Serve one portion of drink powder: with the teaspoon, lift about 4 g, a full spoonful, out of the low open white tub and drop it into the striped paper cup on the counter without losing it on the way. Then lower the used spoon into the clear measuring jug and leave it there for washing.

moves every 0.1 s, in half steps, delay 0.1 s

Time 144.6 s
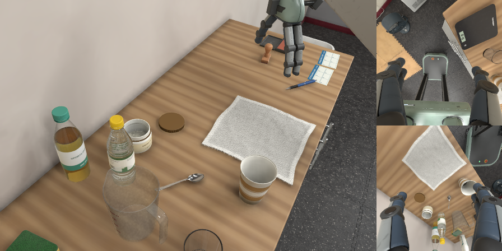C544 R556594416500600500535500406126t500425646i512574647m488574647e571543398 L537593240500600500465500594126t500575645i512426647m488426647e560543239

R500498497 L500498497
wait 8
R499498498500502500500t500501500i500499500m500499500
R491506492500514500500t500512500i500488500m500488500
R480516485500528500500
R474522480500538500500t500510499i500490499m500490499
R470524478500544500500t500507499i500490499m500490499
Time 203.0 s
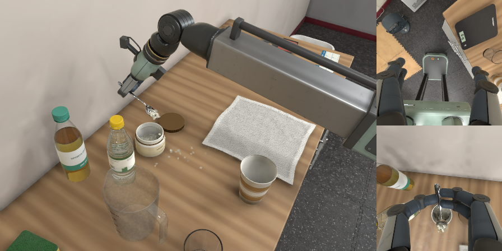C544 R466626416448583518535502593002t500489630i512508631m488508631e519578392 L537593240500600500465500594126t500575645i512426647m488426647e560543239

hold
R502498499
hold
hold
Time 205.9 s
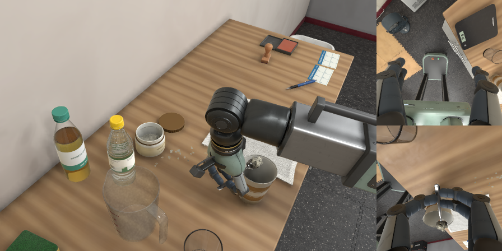C544 R530645357514598512440499580002t500489630i512508631m488508631e545586342 L537593240500600500465500594126t500575645i512426647m488426647e560543239

hold
hold
R502498499
hold
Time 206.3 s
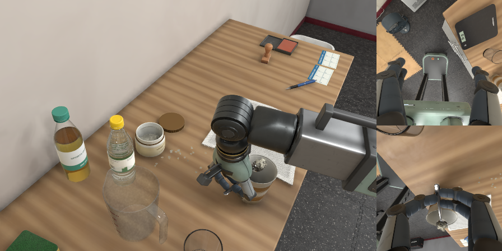C544 R532645355516598513437500578002t500489630i512508631m488508631e547587340 L537593240500600500465500594126t500575645i512426647m488426647e560543239

hold
R499490498492500509500
R499480498483500521500
R500472500475500530500
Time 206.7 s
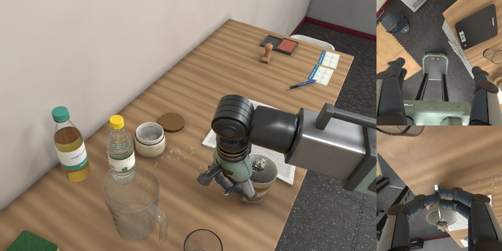C544 R532645355514598512437500578002t500489630i512508631m488508631e547586340 L537594240500600500465500594126t500575645i512426647m488426647e560543239

R504470502472500532500
R505472503471500534500
R507472505471500534500
R508472507471500534500
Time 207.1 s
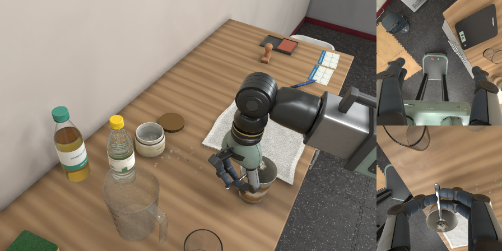C544 R532640355495600495437501578002t500489630i512508631m488508631e558582348 L537593240500600500465500594126t500575645i512426647m488426647e560543239

R511472507469500532500
R512472508469500532500
R514474512469500532500
R516476513469498532500
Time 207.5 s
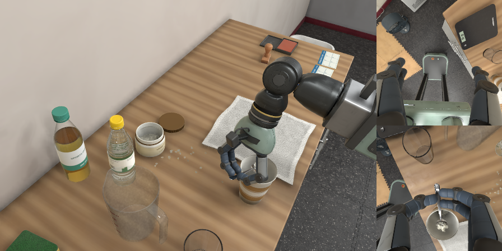C544 R533635356475594477437503578002t500489630i512508631m488508631e569581357 L537593240500600500465500594126t500575645i512426647m488426647e560543239

R518476513469498532500
R520478515469498532500
R521480517469498532500
R522482518471498534500
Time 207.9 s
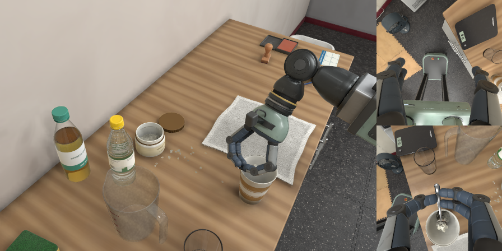C544 R536631358458581459435505576002t500489630i512508631m488508631e580584366 L537593240500600500465500594126t500575645i512426647m488426647e560543239

R525484518471498534500
R525486518471498534500
R526488520471498531500
R526490520472498532500
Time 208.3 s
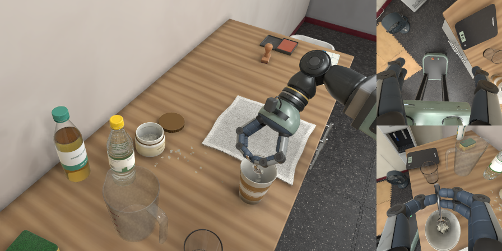C544 R540628361443561445433505575002t500489630i512508631m488508631e590591375 L537593240500600500465500594126t500575645i512426647m488426647e560543239

R527492522472498532500
R527494522471500534500
R527496522472500532500
R525498521475500530500
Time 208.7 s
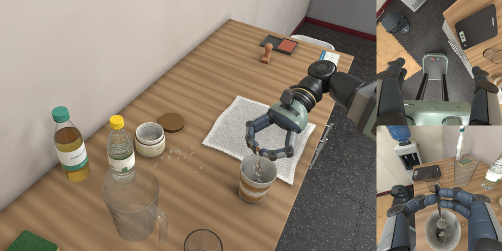C544 R544626365433538436432504573002t500489630i512508631m488508631e598601383 L537593240500600500465500594126t500575645i512426647m488426647e560543239

R521500517480500523500
R512498508488500514500
R504498502
hold
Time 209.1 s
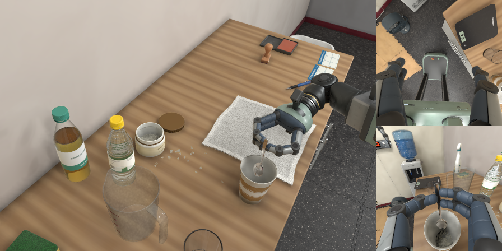C544 R548625368429518432431503573002t500489630i512508631m488508631e603610388 L537593240500600500465500594126t500575645i512426647m488426647e560543239

hold
hold
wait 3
R495480494503500498500
R493460491505500493500
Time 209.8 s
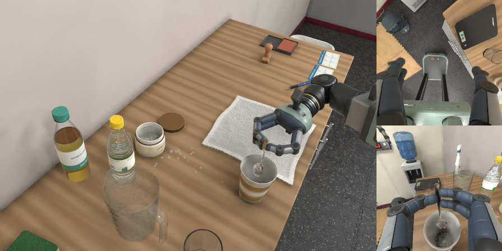C544 R548625369429517432431503573002t500489630i512508631m488508631e603610388 L537593240500600500465500594126t500575645i512426647m488426647e560543239

R483440485510500490500
R472434481511500488500
R443442474511502488500
R415456468508504488500
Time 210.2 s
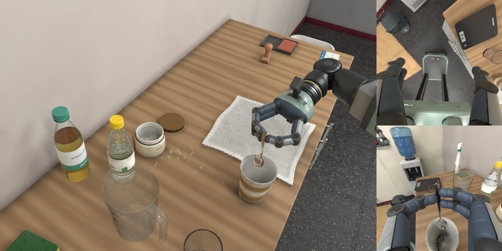C544 R544616366430526433432503573002t500489630i512508631m488508631e600600386 L537593240500600500465500594126t500575645i512426647m488426647e560543239

R393472462507504489500
R385480461505504491500
R381486459505504491500
R379486461505506491500
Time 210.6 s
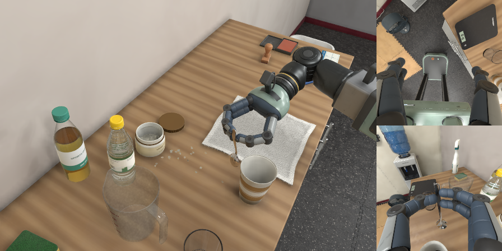C544 R526611360431534436433505574002t500489630i512508631m488508631e586591380 L537593240500600500465500594126t500575645i512426647m488426647e560543239

R379488461505506491500
R380488462505506491500
R380490462505504493500
R382492464505502493500
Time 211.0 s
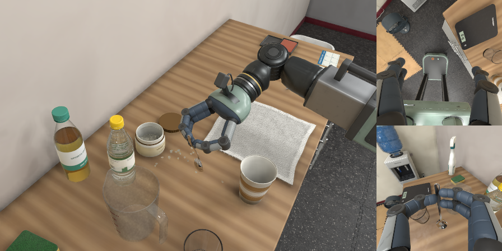C544 R504609353432540439436507576002t500489630i512508631m488508631e567587375 L537593240500600500465500594126t500575645i512426647m488426647e560543239

R382492464505502496500
R386494466506502498500
R394494467506500501500
R407496470506500501500
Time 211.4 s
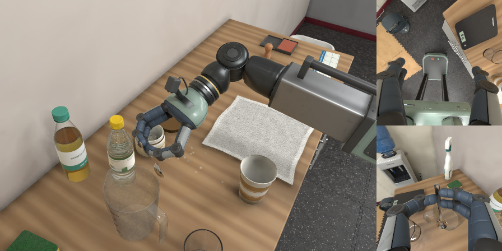C544 R482608347433544441436506577002t500489630i512508631m488508631e547584371 L537593240500600500465500594126t500575645i512426647m488426647e560543239

R430496476504500502500
R453496483504500502500
R477496490i500498499m500497498
hold
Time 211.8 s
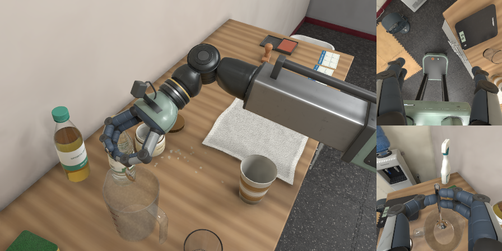C544 R470608343433545442436503577002t500489630i512508631m488508631e534582367 L537594240500600500465500594126t500575645i512426647m488426647e560543239

R499498498
hold
hold
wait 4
R504516499502500499500
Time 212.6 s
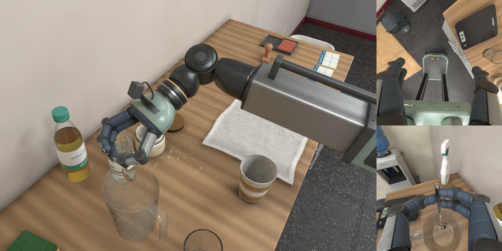C544 R470608343432545442436503577002t500489630i512508631m488508631e533582367 L537593240500600500465500594126t500575645i512426647m488426647e560543239

R506536498502500496500
R508556497503500495500
R506564495505500493500
R506570495505500493500
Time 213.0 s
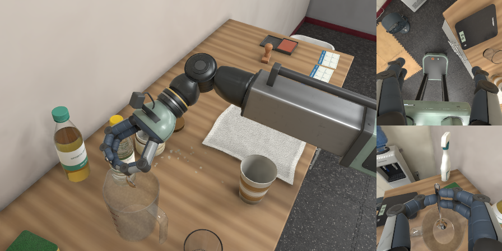C544 R470615343433547442436503577002t500489630i512508631m488508631e533586367 L537593240500600500465500594126t500575645i512426647m488426647e560543239

R506568495505500493500
R508564497505500493500
R508558497
R505552496503502498500
